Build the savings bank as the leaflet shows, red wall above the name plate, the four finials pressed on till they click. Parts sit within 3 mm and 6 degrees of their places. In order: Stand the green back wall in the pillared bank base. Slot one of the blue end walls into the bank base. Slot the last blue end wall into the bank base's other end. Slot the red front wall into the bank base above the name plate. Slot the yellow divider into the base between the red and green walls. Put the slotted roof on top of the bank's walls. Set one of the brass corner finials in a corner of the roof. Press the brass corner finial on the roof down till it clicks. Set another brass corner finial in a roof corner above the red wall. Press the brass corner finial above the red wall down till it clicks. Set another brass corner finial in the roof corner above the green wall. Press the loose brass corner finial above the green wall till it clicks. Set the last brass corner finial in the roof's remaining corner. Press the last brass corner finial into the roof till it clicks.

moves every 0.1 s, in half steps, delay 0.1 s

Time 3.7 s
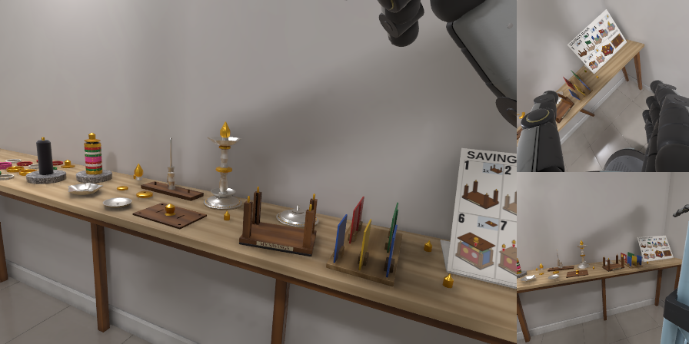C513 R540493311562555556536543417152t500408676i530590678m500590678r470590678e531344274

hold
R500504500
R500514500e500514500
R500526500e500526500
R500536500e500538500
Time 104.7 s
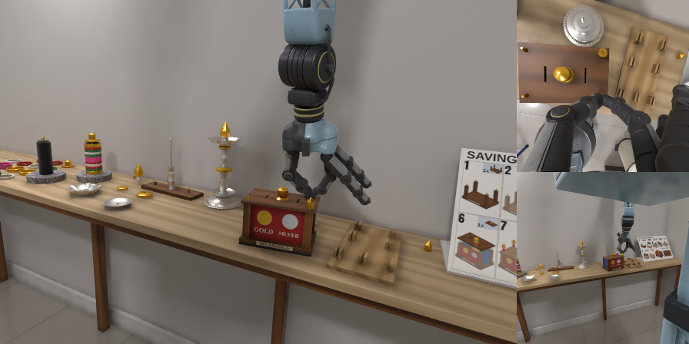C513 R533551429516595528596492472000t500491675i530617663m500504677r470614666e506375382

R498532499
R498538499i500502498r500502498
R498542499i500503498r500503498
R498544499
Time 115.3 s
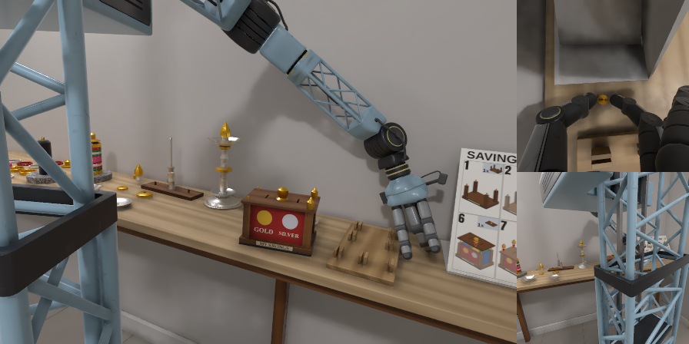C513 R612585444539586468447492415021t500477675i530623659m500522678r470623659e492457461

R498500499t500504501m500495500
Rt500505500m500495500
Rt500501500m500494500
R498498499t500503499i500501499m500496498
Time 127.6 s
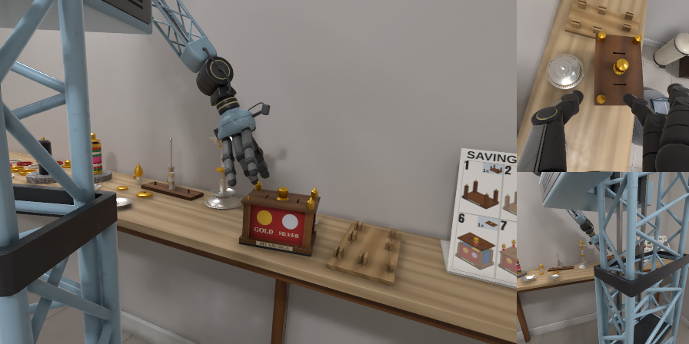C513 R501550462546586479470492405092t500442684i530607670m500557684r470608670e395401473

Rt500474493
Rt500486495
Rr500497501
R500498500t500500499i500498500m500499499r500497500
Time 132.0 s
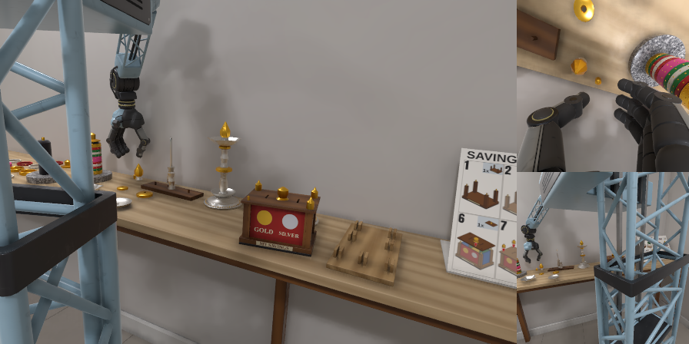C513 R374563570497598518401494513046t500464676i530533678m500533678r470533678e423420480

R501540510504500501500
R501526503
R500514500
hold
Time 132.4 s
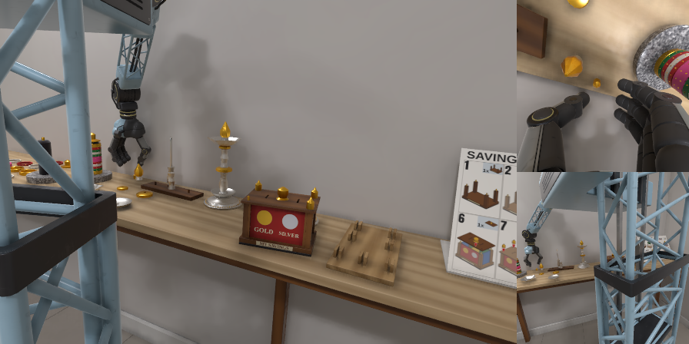C513 R374571572496598520401494513046t500464676i530533678m500533678r470533678e421430481

hold
hold
hold
R502514501
R503528502
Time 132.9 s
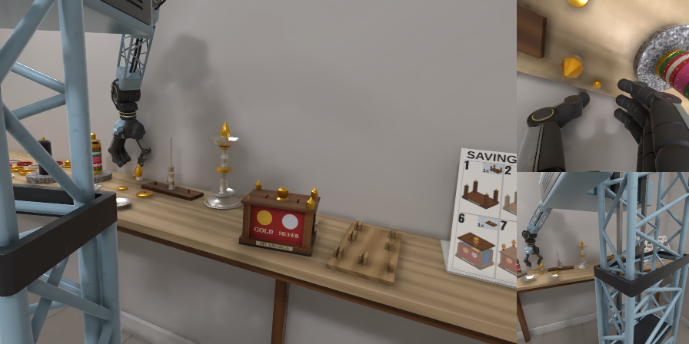C513 R374571572496598520401494513046t500464676i530533678m500533678r470533678e421430481

R502538501
R502538501
R501536498
R500528500
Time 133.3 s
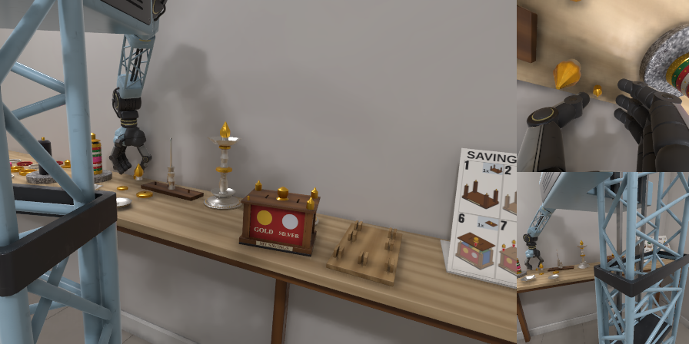C513 R374580573497598520401494513046t500464676i530533678m500533678r470533678e420437481

R500522500
R500514500
R500506500
hold
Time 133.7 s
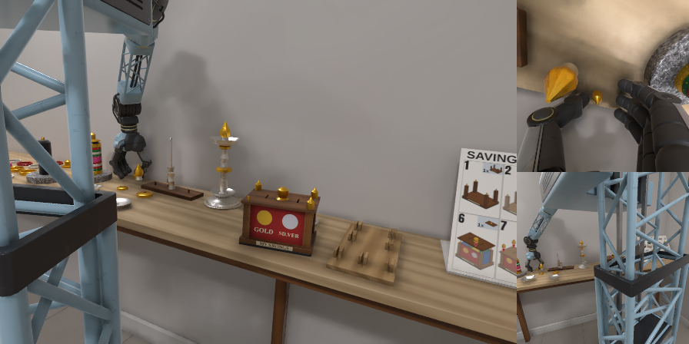C513 R374584573496598520401494513046t500464676i530533678m500533678r470533678e419442481

hold
R501504498
R501508498
hold
Ri500500501
hold
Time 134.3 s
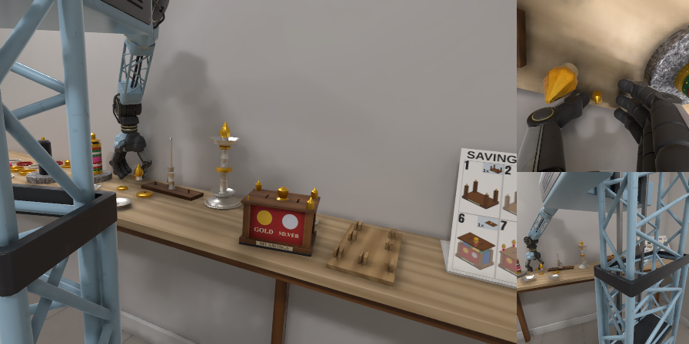C513 R374584573496598520401493513046t500464676i530534677m500533678r470533678e420442481

hold
R501504498t500504500i500498501m500497500r500497500
R501502498t500507500i500494500m500493500r500494500
Rt500510500i500491500m500490500r500490500
R500502500t500512500i500488500m500489500r500489500
Rt500512500i500488500m500488500r500489500
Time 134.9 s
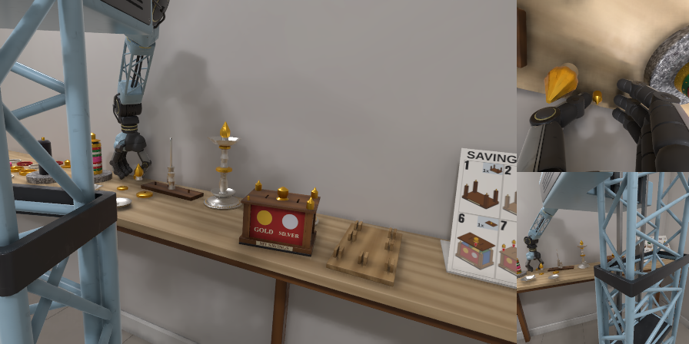C513 R374584573496598520401493513032t500471676i530529678m500526678r470527678e420442481

Rt500506500i500489500m500495500r500496500
R501504498t500505500i500494500m500495500r500496500
Ri500494500r500497500
Rt500503499i500499500r500499500
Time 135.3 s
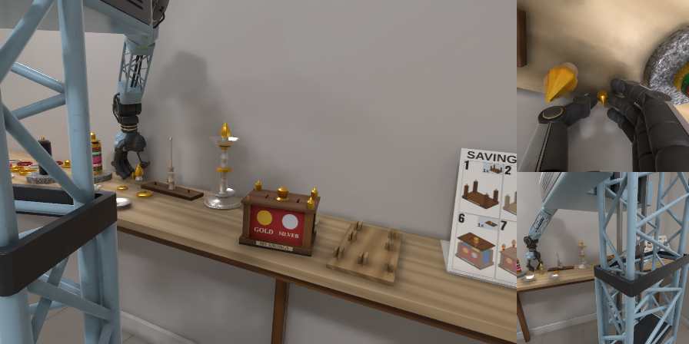C513 R374584573496598520401493513016t500479676i530520678m500519678r470520678e420442481

Rt500506498i500497499m500497499r500498499
Rt500508497m500496499r500498499
Ri500497498m500496498
Ri500497499m500494498r500498500
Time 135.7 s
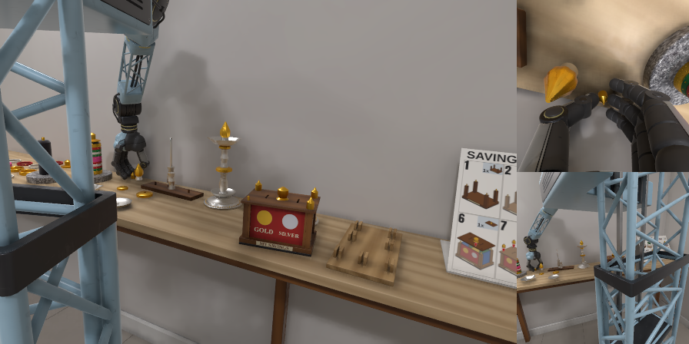C513 R374584573496598520401493513013t500482675i530519678m500518678r470517677e420442481

Rm500493498r500498500
Ri500498500
R500500500
R500498500
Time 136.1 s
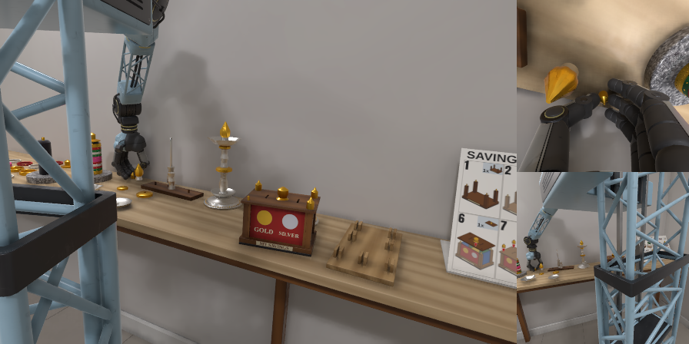C513 R374584573496598520401494513012t500483675i530516677m500519678r470515677e420442481

R501496498
R501492498t500503499i500501500m500494498r500501500
R500478500t500501500i500502501m500495498
R500462500r500502500
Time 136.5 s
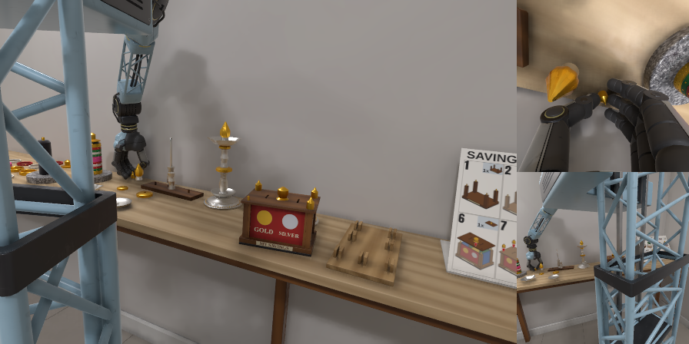C513 R374583572496598520401494513012t500483675i530516677m500519678r470515677e420439481

R502438497502494501500m500499500
R503422488504486505500t500497501i500500501m500502501r500501501
R509410475506480506500
R516408460507478504500
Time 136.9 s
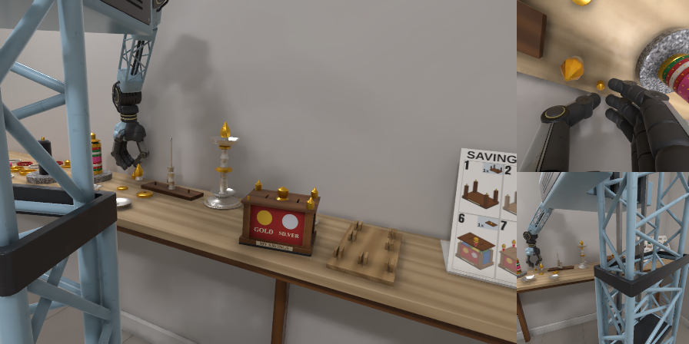C513 R374571571494597522401492508008t500484675i530517678m500515677r470516677e424428481

R521416442508474505500
R524428423510470507500
R531446408512466508500
R537462400512466508500
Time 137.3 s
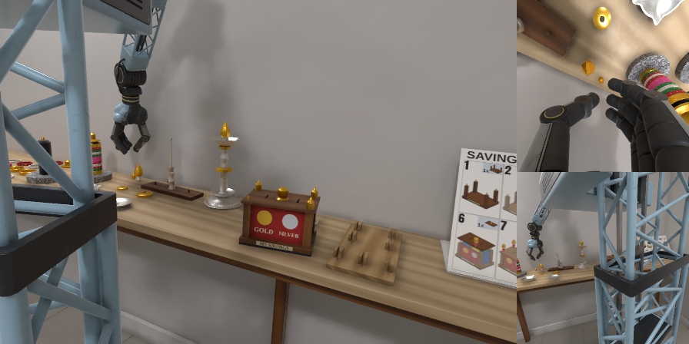C513 R378553560486595527401489488011t500482676i530517678m500516678r470517678e435403477

R541476398511466505500
R548484397512464503500
R554490399511464502500e446428469
R561490403511466502500e460446474
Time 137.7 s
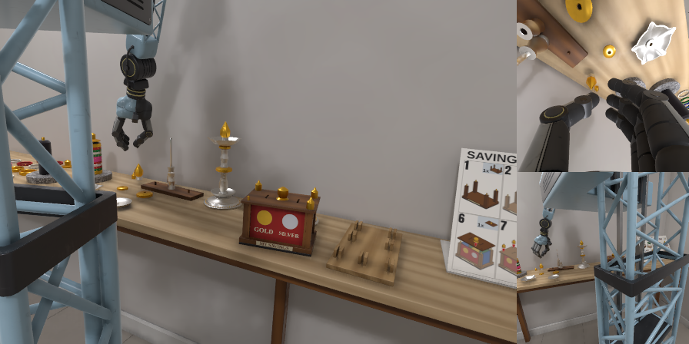C513 R387546538475591532408488462011t500482676i530517678m500516678r470517678e433381469

R569492409510468499500e496462481
R576494413511468498500
R576496416509466497500
R574496419508466495500
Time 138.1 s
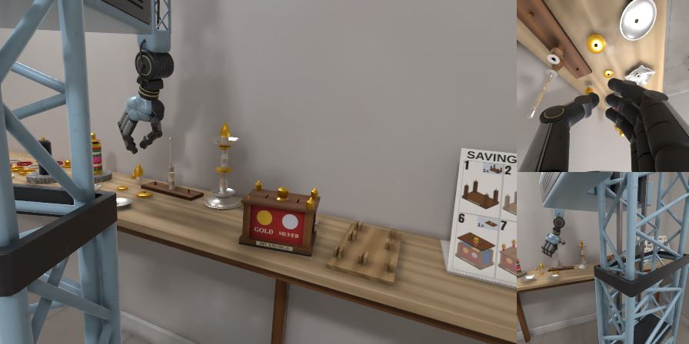C513 R402544519467588533421493440011t500482676i530517678m500516678r470517678e428372464

R577496422508468495500
R581496424506468494500
R583498425505466492500
R583498428505466492500e536494492
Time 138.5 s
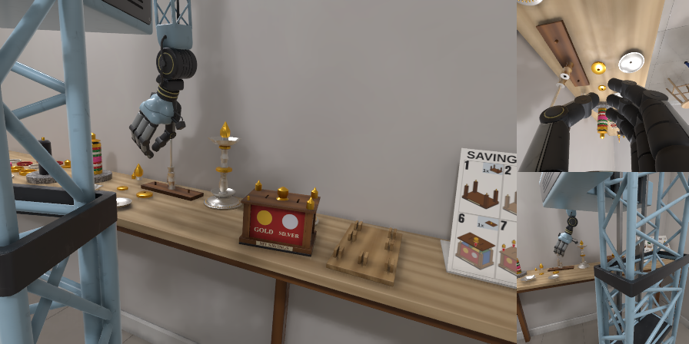C513 R421543500462588530440501420011t500482676i530517678m500516678r470517678e438368462

R582498429504466491500
R584498430502466489500
R584500430500466488500
R585500432499466487500
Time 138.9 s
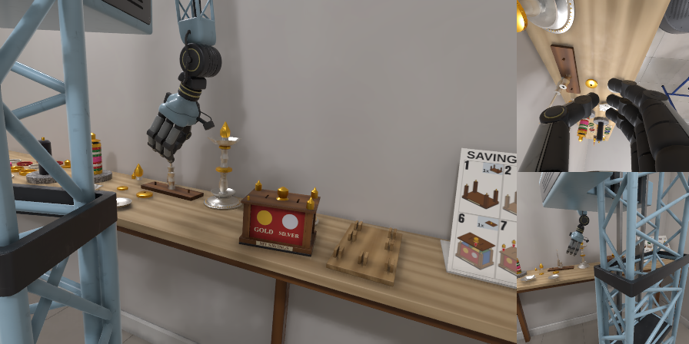C513 R437543486462589524460508409011t500482676i530517678m500516678r470517678e444367460

R586498434497466486500e522498493
R584498433496466488500e518500495
R584500433494466487500
R583502435494466487500
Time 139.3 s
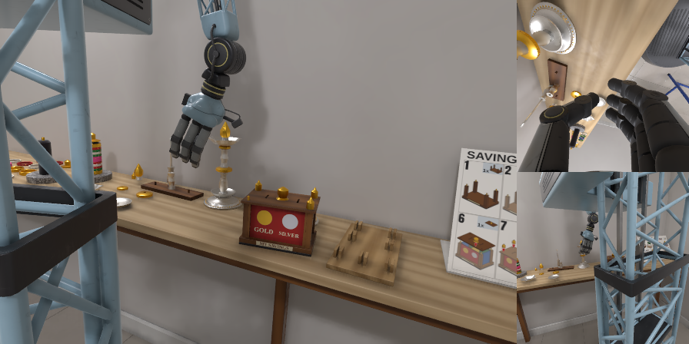C513 R455542471465593514486510401011t500482676i530517678m500516678r470517678e450366458

R582502437493466486500
R581504438493466486500
R580506440492466487500
R581508438489466488500e503520514
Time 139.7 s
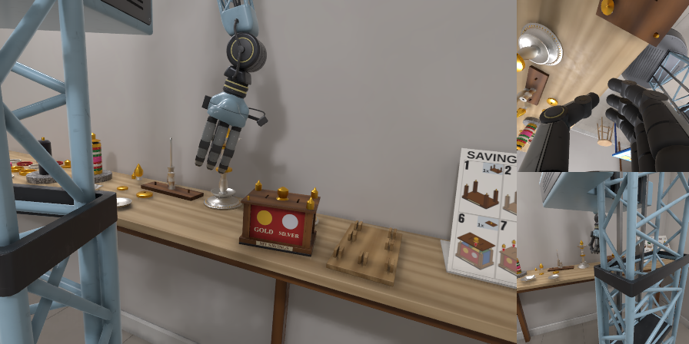C513 R474543456473596502512506401011t500482676i530517678m500516678r470517678e455367458

R576510442489466488500e499524516
R567514448490468489500e505526515
R552522460492476490500
R534526474493484493500
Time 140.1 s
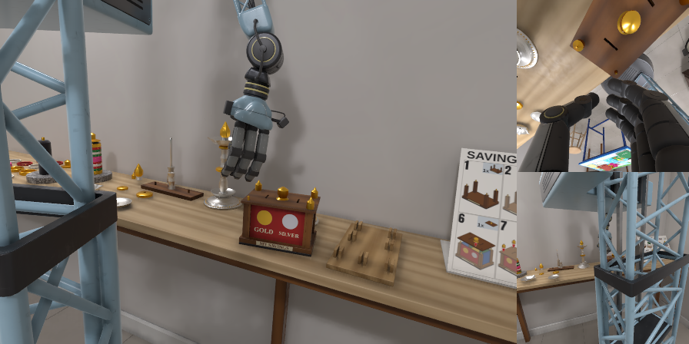C513 R490545443481598490537498407011t500482676i530517678m500516678r470517678e458372460

R517524489496492495500
R504520498
hold
R500504500
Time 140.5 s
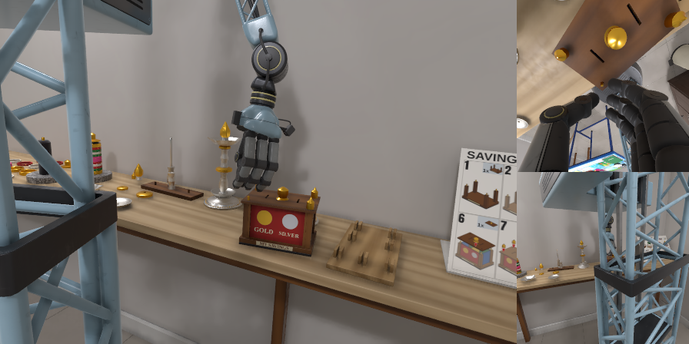C513 R495550439485598486543494410011t500482676i530517678m500516678r470517678e460377462

hold
hold
hold
R497484501500498500500t500496500i500503500m500503500r500503500
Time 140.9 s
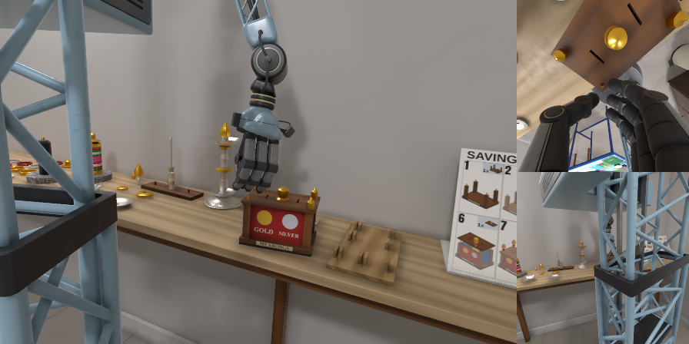C513 R495551440485598486543494410011t500482676i530517678m500516678r470517678e460377462

R492468502500492500500t500493500i500506500m500507500r500507500
R472466510500480500500t500490500i500510500m500510500r500510500
R451474516500470500500t500488500i500511500m500512500r500511500
R442482519500464500500i500509500r500509500
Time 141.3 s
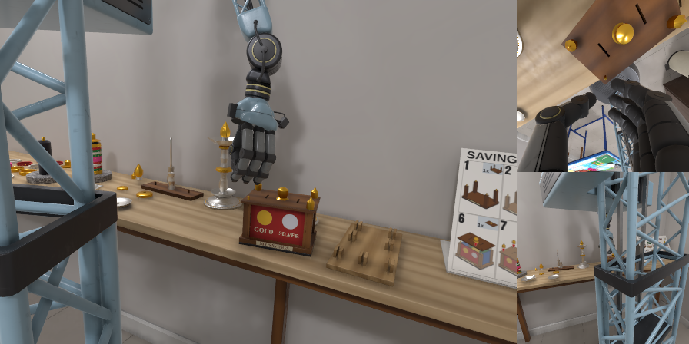C513 R491545441487598485552494415025t500475676i530524678m500524678r470524678e455372461

R441488521500462500500
R441494521500464500500
R441496521500464500500
R438498522500462500500
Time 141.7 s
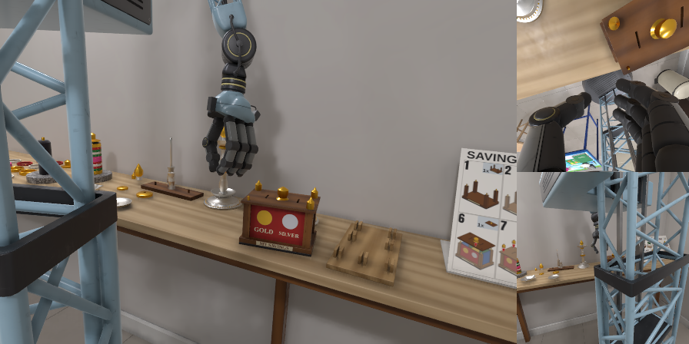C513 R478543445492598482574494433040t500467676i530531678m500530678r470531678e443367461

R439500520500462500500
R441500521501464498500
R441500521500464500500
R443500522500464500500
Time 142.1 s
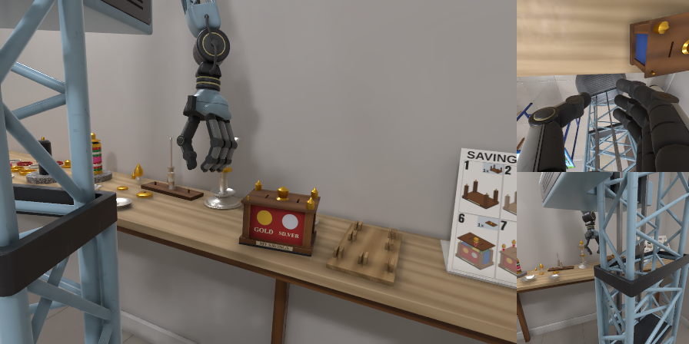C513 R465543450498598481590493456040t500467676i530531678m500531678r470531678e431365460

R441500524502464501500
R444500528502464501500
R446502532500464500500
R447502534500464500500
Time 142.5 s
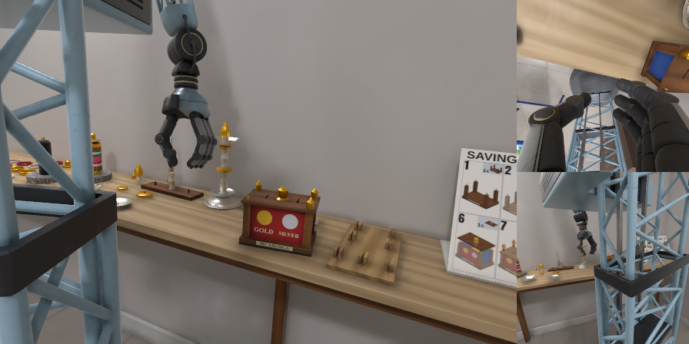C513 R452543455503598481598494482040t500467676i530531678m500531678r470531678e419364459

R447502534501464498500
R450500537503464499500
R452500540502464501500
R454502541500464500500
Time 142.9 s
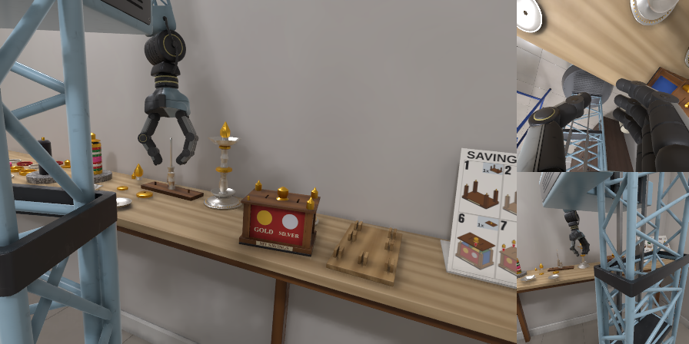C513 R441543463508598484599493510040t500467676i530531678m500531678r470531678e405365458

R455502543500464500500
R456500545502462501500
R459500545502462501500
R458502546502464501500
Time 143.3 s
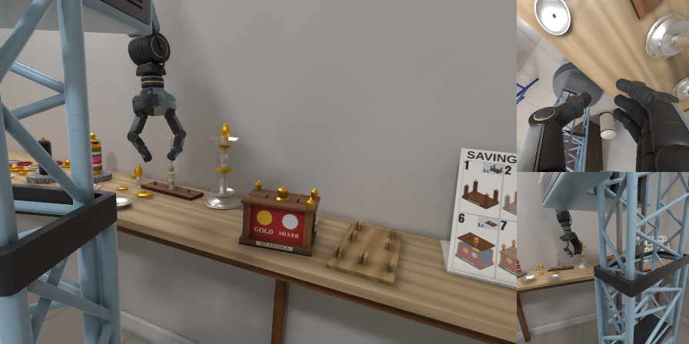C513 R431543473512598487593493537040t500467676i530531678m500531678r470531678e394366456

R459502548500464500500
R461502549500464500500
R463500550502464501500e467510493
R464500548502464501500e471510493
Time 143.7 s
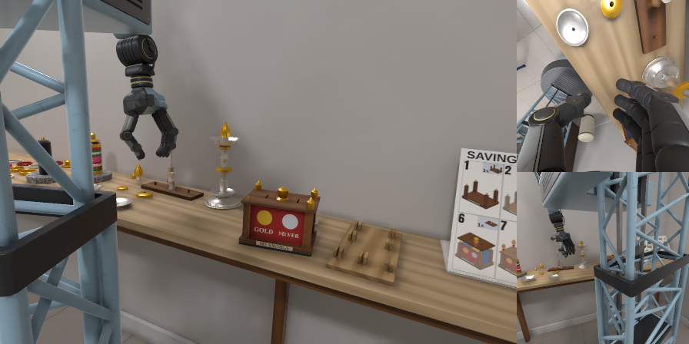C513 R422544483515598491579494561040t500467676i530531678m500531678r470531678e386368454

R463500550502464501500e479508496
R464502551502464501500e486508500
R466502552502464501500e490508501
R467502550500464500500e492510502
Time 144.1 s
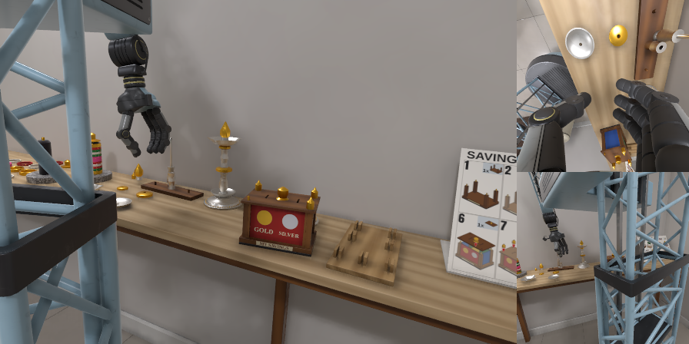C513 R415544494516599496559493580040t500467676i530531678m500531678r470531678e380371453

R468500553500464500500
R468500553502464501500
R469500554502464501500
R471500552502462501500
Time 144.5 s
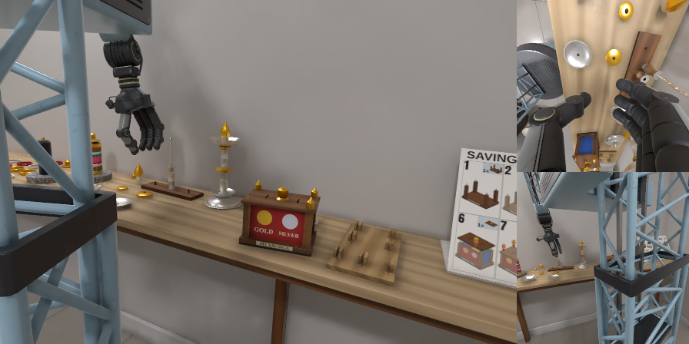C513 R407544505517599501535494593040t500467676i530531678m500531678r470531678e379373454

R469502554502462501500
R471502555502464501500
R472502554502464501500
R472502554502464501500
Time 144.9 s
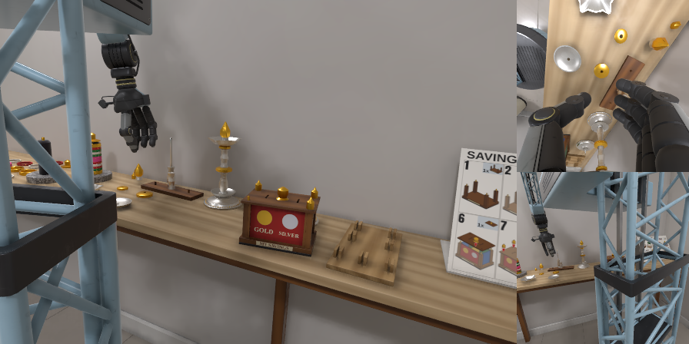C513 R401544518516599506508493599040t500467676i530531678m500531678r470531678e380376456

R472502554501464503500
R472502554499464502500
R472504554500464500500
R471506555502464501500
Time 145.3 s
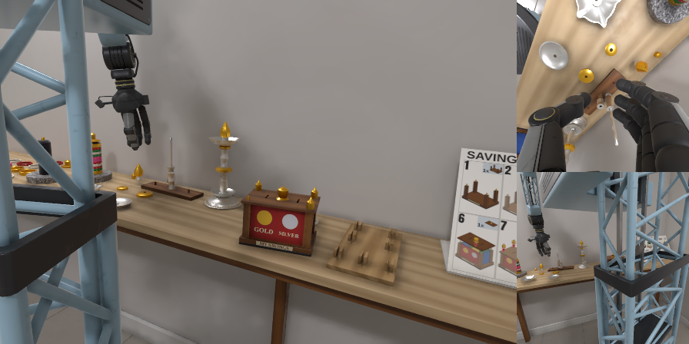C513 R395545529513599509480494598040t500467676i530531678m500531678r470531678e383379460

R471506555501464503500
R474508555501464503500
R474510555502462501500
R472510554502462501500
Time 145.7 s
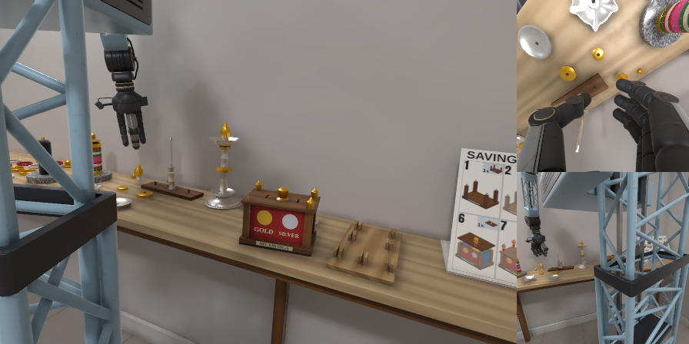C513 R387547543509599513451493587040t500467676i530531678m500531678r470531678e389386465

R471514552501464503500
R473516556501464503500
R474518555500464500500
R472522554500464500500
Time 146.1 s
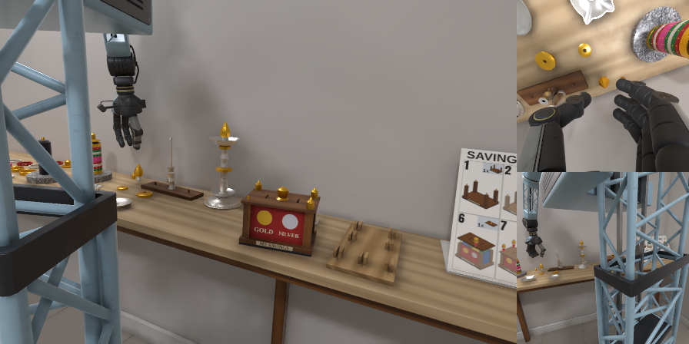C513 R382550554505599514431493572040t500467676i530531678m500531678r470531678e393392469

R471528552501464503500
R475534553501464503500
R477542550502464501500
R477554542502464501500
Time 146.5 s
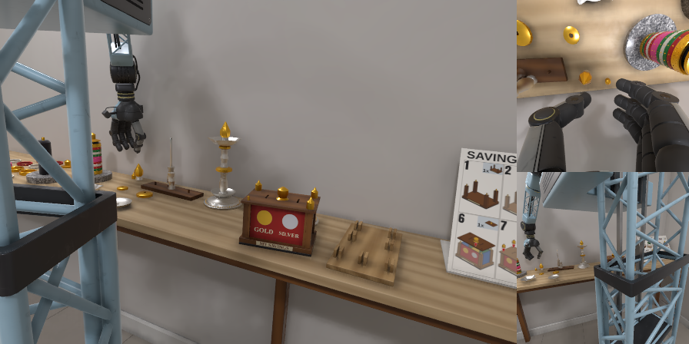C513 R376556565500599514414493551040t500467676i530531678m500531678r470531678e398405474

R480564535502466501500
R490562522502474501500
R496552509502484501500
R497536501502492501500
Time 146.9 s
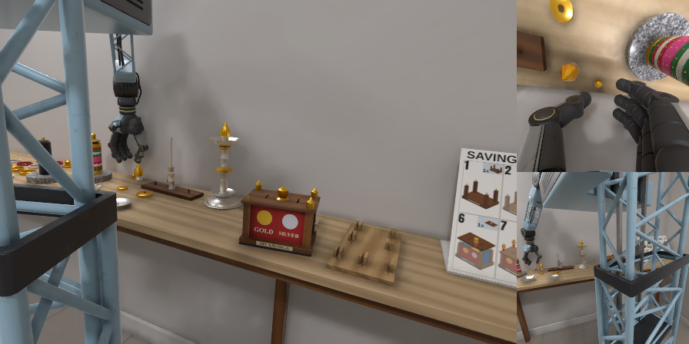C513 R372569572497599514405493531040t500467676i530531678m500531678r470531678e402424478

R498522499
R500510500
hold
hold
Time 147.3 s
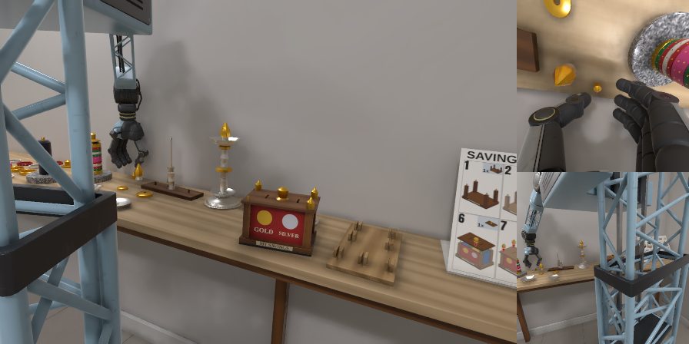C513 R372573572497599514404493529040t500467676i530531678m500531678r470531678e402429479

hold
R503514502500498500500
R505528503500496500500
R503538502
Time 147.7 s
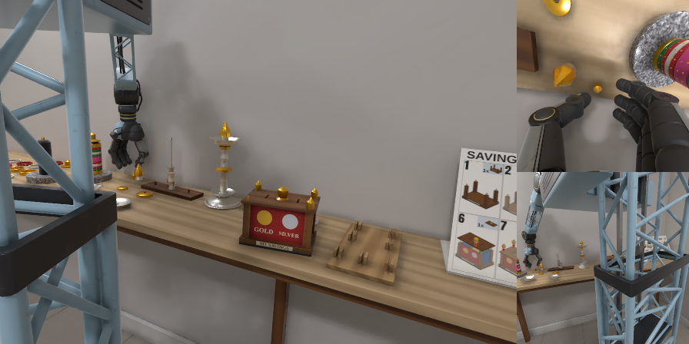C513 R373575572497599514404493528040t500467676i530531678m500531678r470531678e402430479

R502538501
R500534500
R500526500
R500518500
